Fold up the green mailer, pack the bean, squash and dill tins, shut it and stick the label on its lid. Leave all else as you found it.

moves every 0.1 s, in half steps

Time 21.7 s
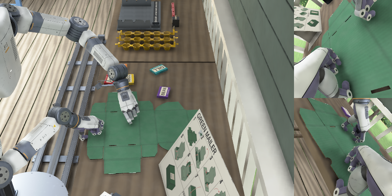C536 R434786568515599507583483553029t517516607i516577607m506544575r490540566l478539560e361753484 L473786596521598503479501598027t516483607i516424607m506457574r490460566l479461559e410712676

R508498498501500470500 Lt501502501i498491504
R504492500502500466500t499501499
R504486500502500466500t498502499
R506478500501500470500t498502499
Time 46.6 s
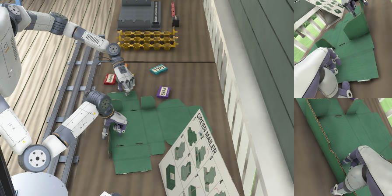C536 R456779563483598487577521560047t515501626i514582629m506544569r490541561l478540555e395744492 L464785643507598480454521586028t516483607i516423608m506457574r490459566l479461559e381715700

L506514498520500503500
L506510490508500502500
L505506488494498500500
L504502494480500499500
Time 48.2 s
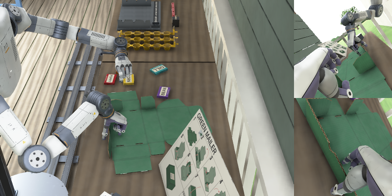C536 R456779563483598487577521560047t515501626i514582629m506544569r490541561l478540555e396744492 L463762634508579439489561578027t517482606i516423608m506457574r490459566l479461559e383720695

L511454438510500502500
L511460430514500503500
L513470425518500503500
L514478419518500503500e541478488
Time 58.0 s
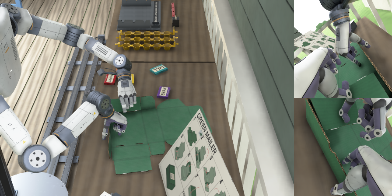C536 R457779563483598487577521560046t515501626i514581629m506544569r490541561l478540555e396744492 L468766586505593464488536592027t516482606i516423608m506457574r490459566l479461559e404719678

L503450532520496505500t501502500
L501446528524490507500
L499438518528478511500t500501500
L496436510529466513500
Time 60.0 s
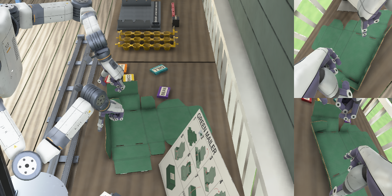C536 R455753551489599501564507576061t515495625i515599626m506544575r490540565l479540559e394737477 L453742594476597510411474536028t516483607i516423608m506457574r490459566l479461559e418687678

hold
hold
R498498502 L498500502
R496498502 L494498502
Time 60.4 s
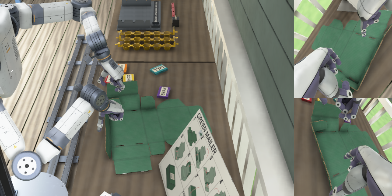C536 R455753551489599501564507576062t515494625i515599626m506544575r490540566l479539559e394737477 L453742594476597510411474536028t516483607i516423608m506457574r490459566l479461559e418687678

R496498500
hold
hold
hold
hold
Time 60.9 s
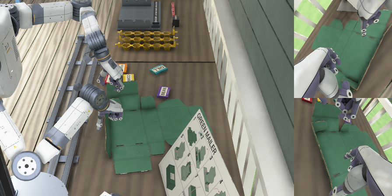C536 R454753551489599501564507576062t515494625i515599626m506544575r490540566l479539559e394737477 L452742594476597510411474536028t516483607i516423608m506457574r490459566l479461559e418687678

hold
R498498500 L496498500
R496498500 L494498500
hold
hold
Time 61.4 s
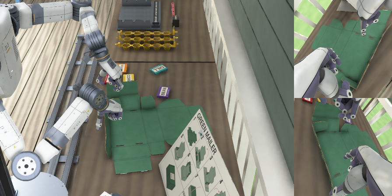C536 R454753551489599501564507576062t515494625i515599626m506544575r490540566l479539559e394737477 L452741594476597510411474536028t516483607i516423608m506457574r490459566l479461559e417687679

hold
Lt500501500i500499501
Lt501504506i500495508m500500508r500501503l500500501
Lt503512514i501485516m499494527r499502518l501503511
Lt500521516i502476515m498468546r496480547l500495533
Lt498524510i504481508m498446541r496448553l496466547
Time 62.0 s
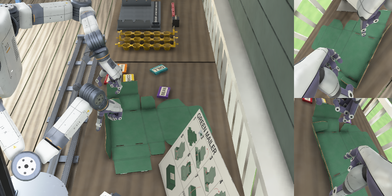C536 R454753551489599501564507576062t515494625i515599626m506544575r490540566l479539559e394737477 L452741594476597510411474536050t518494620i517407623m505451602r490461587l480464572e417687679

Lt498517504i504491502m499450524r498434535l492436532
Lt499509500i503495500m500469506l493446513
Lt499504499m500483500r501481499l498469496
Lr500493499l500488495
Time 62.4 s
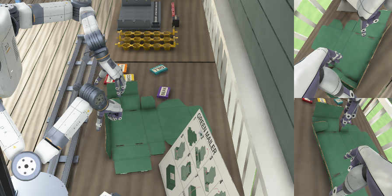C536 R454753551489599501564507576062t515494625i515599626m506544575r490540566l479539559e394737477 L452742594476597510411474536096t516512623i521395625m504401626r487398622l472405607e417687679

Lt499500500l500493496
R498500496500502500500 L500500496r500497499 B500500501
R498500490 L502500490500502500500 B500500505
R497500484500504500500 L503500484500504500500 B500500510
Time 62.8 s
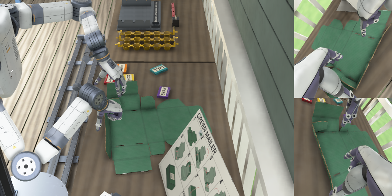C536 R453753551489599501565507576062t515494625i515599626m506544575r490540566l479539559e394737477 L452742594476597510411474536096t515512623i521395625m504394625r487394622l473399604e417687678

R495500478500506500500 L503500478500506500500 B500500513
R494500474500506500500 L504500472498506500500 B500500516
R492500467500508500500 L504500468500508500500 B500500519
R493500467500508500500 L505500466500508500500 B500500520
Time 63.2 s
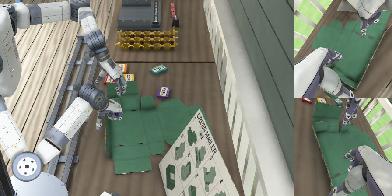C536 R454752551489599501565507576062t515494625i515599626m506544575r490540566l479539559e395736475 L452742594476597510411474536096t515512623i521395625m504393625r487393621l473399604e415688678

R491502467500508500500 L503498466500508500500l499496498 B500500520
R494500467500508500500 L504500468500508500500 B500500519
R494500469500508500500 L504500470500508500500 B500500518
R496500475 L504500474500506500500 B500500515
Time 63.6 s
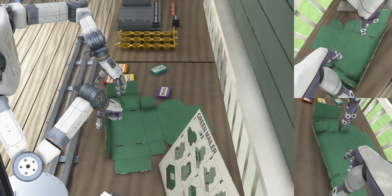C536 R454752551489599501565506576062t515494625i515599626m506544575r490540566l479539559e396735474 L452741595476596510411474536096t515512623i521395625m504393625r487393621l472396602e412688677

R495502481500504500500 L503500480 B500500511
R498500487 L502500488500502500500 B500500507
hold
hold
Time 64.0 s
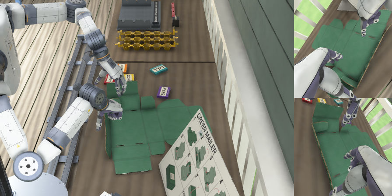C536 R454753551489599501564506576062t515494625i515599626m506544575r490540566l479539559e397734473 L452741595476596510410474536096t515512623i521395625m504393625r487393621l472395602e411688677

hold
R495504493511490494500t500509499i500490498 L496532497
R490506486524478490500t500511497i500489496 L492564497
R488508479530472489500t500510496i500490494 L491580494
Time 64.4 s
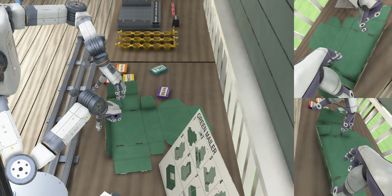C536 R453753550493599511556495583048t515504623i515588623m506544575r490540566l479539559e392734469 L451750594475596510411474536096t515512623i521395625m504393625r487393621l472395602e411692676

R488510479530472489500t500508490i501488483 L493580495
R489512482531474487500t501511484i501489485 L496582497
R489510484529474487500t500507489i500497492 L498580500e493534493
R489510482528474489500t500505492i500499497 L500578502
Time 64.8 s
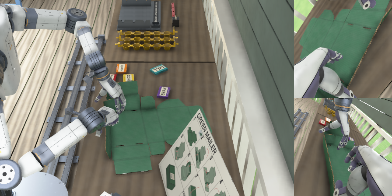C536 R450755547497595531538472588032t516515609i516579609m506544575r490540566l479539559e381733463 L450767594476596510411474536096t515512623i521395625m504393625r487393621l472395602e409701675

R489510482528472489500t499501500i500499499m500500499e468518506 L500576502
R491512484528472489500t500507500i501492497m500500497r500500498l500500499 L500562500
R491512484526474489500t500502499i500498499m500500499r499500500l500499500 L502544500
R493512484524478490500t501508496i501494498m500500498r500501498l500500498 L510524502
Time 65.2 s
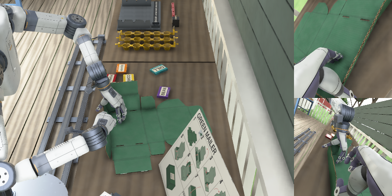C536 R448757544497588547520454587025t516519609i517573607m506544573r490540565l479539559e376737466 L450778594475596510411473536096t515512623i521395625m504394625r487393621l472395602e408707673

R492512486524478490500t500498498i499503501m500500502r500500501l500500501 L516510501
R494514489522480492500 L520510504
R498514489520482493500r500500502 L521512506
R498518489520482493500i500502500 L515520507m499493500
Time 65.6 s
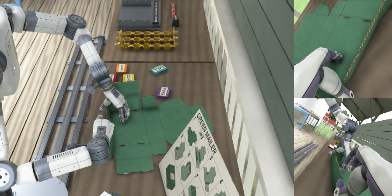C536 R446759542495578562503438579028t516517607i516576608m506544574r490540566l479539560e375741470 L454779594477597509410475536096t515513623i521395625m505400625r487393621l472395602e408707672

R498522489520480491500 L507526505502500502500m499491500
R499528492518482493500 L501526506m498488500
R503532494513486494500 Lm498485500
R507536497 Lt500498501m498483500
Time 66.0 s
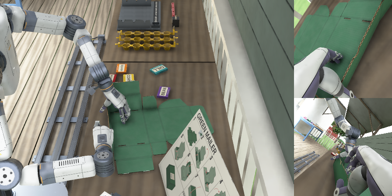C536 R445765540491571570491429570028t516517607i516577607m506544574r490540566l479539560e377744475 L454779593479597509410477537096t515513623i521395625m505403625r487393621l472395602e408708672

R509538498502496500500 Lm498481499
R508538499 Lm497479499
R508534501 Lm497477498
R508522501 Lm497475497
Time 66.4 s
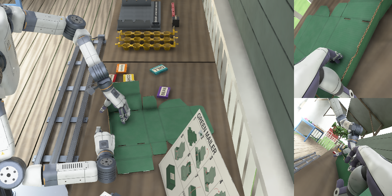C536 R446772540490570570490429570029t516517607i516577607m506544574r490540566l479539560e379745478 L454779593480598509410478537096t515511623i521395625m504402626r487393621l472395602e408708672

Lm497474496
Lm497473495
Lt500501500m497472495
Lm497471494
Lm497470494
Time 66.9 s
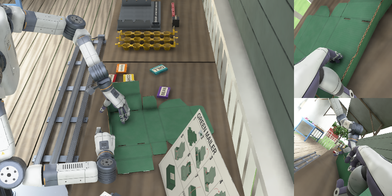C536 R446772540490571570490429570029t516517607i516577607m506544574r490540566l479539560e379745478 L454779593480598509410478537096t515512623i521395625m504401626r487393621l472395602e408708672

R508504499 L505526507m497470493
R510506500 Lm497472493
R510506500
hold
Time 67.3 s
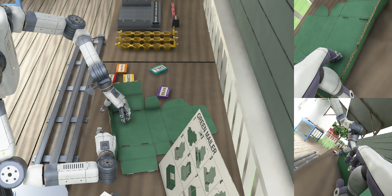C536 R447772540490571570490429570029t516517607i516577607m506544574r490540566l479539560e380745478 L454779593480598509410479537096t515512623i521395625m503392624r487393621l472395602e408708672

Lm498481495
Lm499485497
Lt500495501i500505501m500503502r500507500l500504502
R500502500 L497524506t500489501i500512501m501517503r500513500l501509505
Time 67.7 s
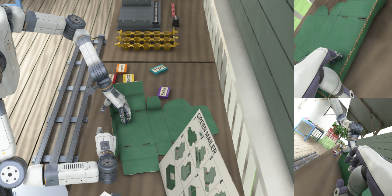C536 R447772540490571570490429570029t516517607i516577607m506544574r490540566l479539560e380745478 L455779593481598508409479537096t515511623i521397625m503386623r487395621l472396603e408708672

R496500497 L493522505t500485501m501519502r500513500
R492500497 L485520503i500507499r500506500
R490498498 L475516504t500495500i500500499m501518503r500505500l500503501
R490496498 L471514503t500498500i500503500m501518503l500502501
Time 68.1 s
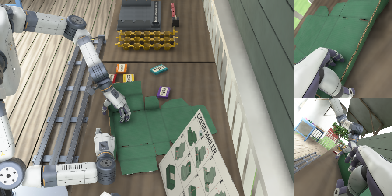C536 R445772540490571570490429570029t516517607i516577607m506544574r490540566l479539560e378745477 L454779593480598509410478537080t515497624i521408626m503395623r487407621l473405607e408708672

R490498498 L471514501t500492500m501507503r500502500l500503501
R491500496500498500500 L474514499t501475498i500513500m501508502
R491498496 L474514497t502461494i500521499m500510501r500501500l500503501
L474514497t502473495i500516499m501513501
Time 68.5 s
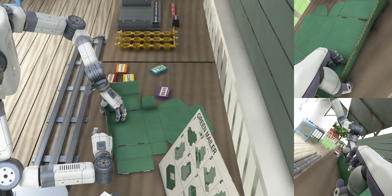C536 R443771539490571570490429570029t516517607i516577607m506544574r490540566l479539560e376745476 L450779593479597509410477536049t516475623i521420626m503402624r487409621l473408608e407709673

L476514498t501486496i500512498m501515500r500509500l500509501e500500500
L482512501t499515504i500493501m501508501r500500501l500507502e502498498
L486510499t498532505i500484501m501502502r500501500l500500501
L490508500t498532504i500482501m500496502r500496500l500494499
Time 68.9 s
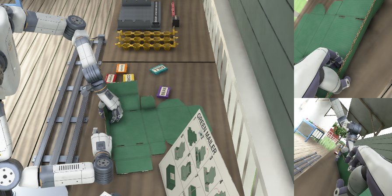C536 R443771539490571570490429570029t516517607i516577607m506544574r490540566l479539560e376745476 L447780592478597510410476536040t516475624i521424625m504415624r487412622l472414610e407709673

Li500485499m500495502
L496512501i501486499m500495501r500498500
Li501486500m501495502
L502502500500500500500i501487500
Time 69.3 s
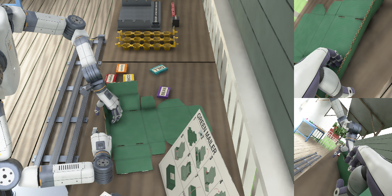C536 R443771539490571570490429570029t516517607i516577607m506544574r490540566l479539560e376745476 L446780592478597510410476536066t515496625i521416625m503413625r487410622l472409608e407709673

Li501487500m501494502
Li501490499
Li500494499m500496500
Li500495499
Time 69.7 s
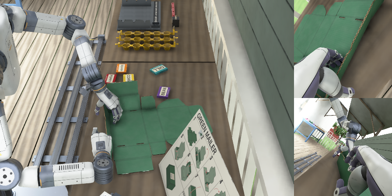C536 R443771539490571570490429570029t516517607i516577607m506544574r490540566l479539560e376745476 L446779592479597509410477536072t515496625i521406625m504411626r487410622l472409608e407709674

L500508500501500504500i500497499
R498500500 L498516500503500507500i500498499
L496522501502500509500m500496500
L495526503i500499500m500496500
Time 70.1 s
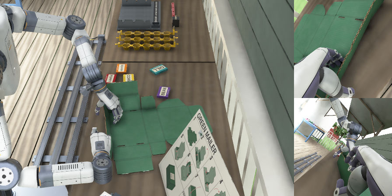C536 R442771539490571570489429570029t516517607i516577607m506544574r490540566l479539560e375745476 L447779592478597509410476536072t515496625i521407624m504411625r487410622l472409608e407709673

R502502500 L495528503
Li501500501
Li501500501m501495500
hold
Li501500501m500494500
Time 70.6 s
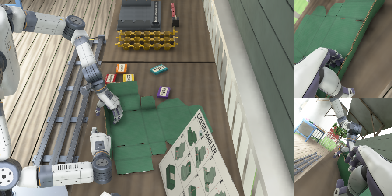C536 R442771539490571570490429570029t516517607i516577607m506544574r490540566l479539560e375745476 L447779592479597508410478537071t515496625i520409625m505410625r487410622l472409608e407709673

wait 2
R502500500
Li502500501m500497501
R502502498
hold
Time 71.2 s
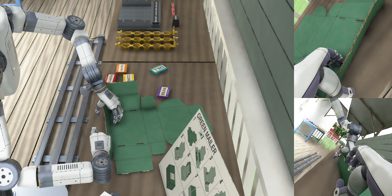C536 R442771539490571570489429570029t516517607i516577607m506544574r490540566l479539560e375745476 L447779592479598508410478537071t515496625i521410626m504409625r487410622l472409608e407709674

Li502501500m499498501
hold
L487524504
L481518505
L475516504
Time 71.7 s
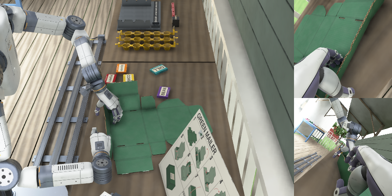C536 R442771539490571570490429570029t516517607i516577607m506544574r490540566l479539560e375745476 L446779592479597508410477536073t515496625i522409625m503406625r487410622l472409608e407709674

L471516501m500501501
L465516500m501504502
L464516499i499500500m501506502
L465516500m501505502
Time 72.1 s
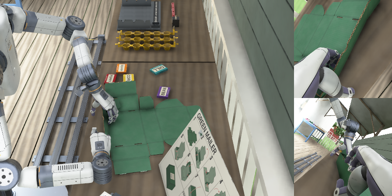C536 R442771539490571570490429570029t516517607i516577607m506544574r490540566l479539560e375745476 L442779591478597509410476536072t515496625i522410625m503408625r487410622l472409608e406710674

L467516500i499501500m501505502
L471516501i499502500
L477516502
L485520503
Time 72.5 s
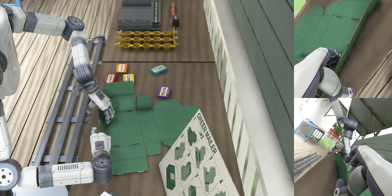C536 R442771539490571570490429570029t516517607i516577607m506544574r490540566l479539560e375745476 L437779590478597509410476537070t515496625i520408625m504414626r487410622l472409608e405711675

L493524505i501504501m500498500
L495526505i501504501m500497500
Lm500495500
Li501502501m500495500
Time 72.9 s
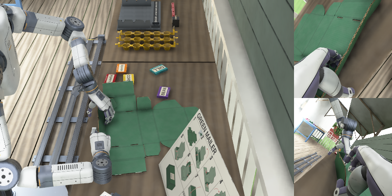C536 R442771539490571570490429570029t516517607i516577607m506544574r490540566l479539560e375745476 L438780590479597508410477537068t515496625i520412625m504414626r487410622l472409608e405711675

Lm500495500
Li501501501m500495500
Li501500501m500495500
hold
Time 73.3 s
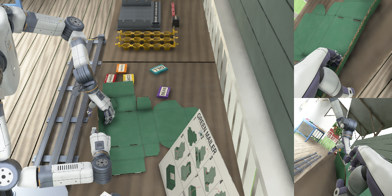C536 R442771539490571570490429570029t516517607i516577607m506544574r490540566l479539560e375745476 L438779590479597508410477537069t515496625i521413626m504411625r487410622l472409608e405711675

hold
Li501499500
R506502501 Li501498500
R520502500500504500500
R539504499500508500500 Li501498500m499497501
R550496505 Li501497500
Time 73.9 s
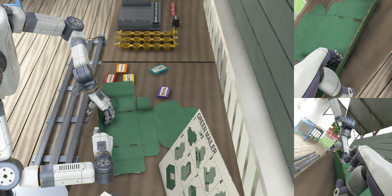C536 R445771539492571570491429570029t516517607i516577607m506544574r490540566l479539560e377745477 L438780590479597508410477537070t515496625i521412625m504410625r487410622l472409608e405712675

R552488516
R550482527
R546482537
R540484546t499500499 Li501496501
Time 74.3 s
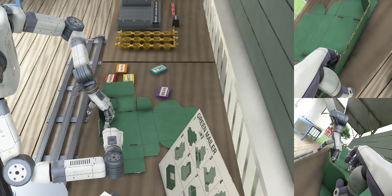C536 R454768543492571570492429570029t517516607i516577607m506544574r490540566l479539560e386745481 L438780590479597508410477537070t515496625i521412625m504410625r487410622l472409608e405711675

R531488554 Lm499498502
R517492560
R507496562 Li501495500
R493500560
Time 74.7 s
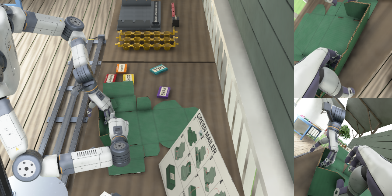C536 R459766556492571570492429570029t516517607i516577607m506544574r490540566l479539560e391747488 L438779590479597508410477537069t515496625i521413626m504410625r487410622l472409608e405711675

R484504556
R475508548 Li501494499
R470512539e477510504
R470514531 Li502494499
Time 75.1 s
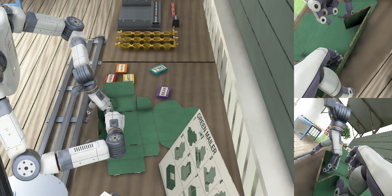C536 R454767566492571570492429570029t516517607i516577607m506544574r490540566l479539560e387750491 L438779590479597508410477537070t515496625i521412625m504410625r487410622l472409608e405711675

R471516523 Li502493500
R474514518
R480512511 Lm499499502
R489508504
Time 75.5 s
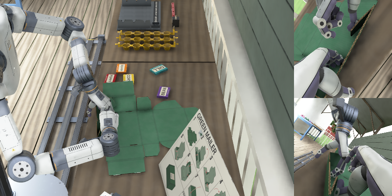C536 R448769570492571570492429570029t515517606i516577607m506544574r490540566l479539560e383751491 L438779590479597508410477537070t515496625i521412626m504410625r487410622l472409608e405711675

R496506501 Li502493499
Rt501500500 Li502492499
R506502499
R524492490
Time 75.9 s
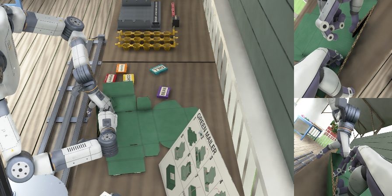C536 R447769570492571570492429570028t516517606i516577607m506544574r490540566l479539560e382751491 L438779590479597508410477537070t515496625i521411625m504410625r487410622l472409608e405711675

R543482477 Li501493499m498500501
R548478462
R544480451
R533484441 Li500497500
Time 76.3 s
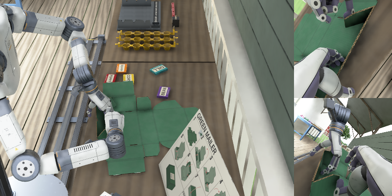C536 R456765563492571570492429570028t516517606i516577607m506544574r490540566l479539560e388749489 L438779590479597508410478537072t515496625i522407624m503411625r487410622l472409608e405711675

R522488433 Li500498501m500499502
R505492426 Li500499501
R493498430 Li500500501
R492500456 Lm500499501
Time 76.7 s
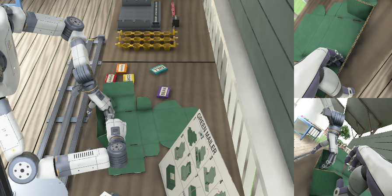C536 R457763548492571570492429570028t516517607i516577607m506544574r490540566l479539560e388745483 L438779590479597508410478537072t515496625i522407625m503411626r487410622l472409608e405711675

R499502486 Li499501500
hold
Li499502500
Li499503500m501499501
